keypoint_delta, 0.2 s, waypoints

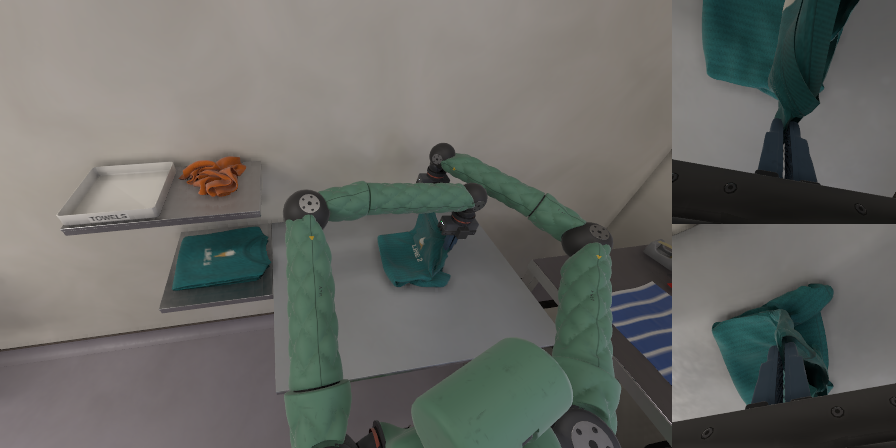R 372 761 975, -7 100 -1, 99 7 11, 4. L 397 762 733, -7 100 0, 99 7 11, 4. Base. Camera 966, 1 67 74, 100 -2 0

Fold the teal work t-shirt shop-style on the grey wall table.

R471474497508502500499500499 L471474496499499500508500501 B500500500
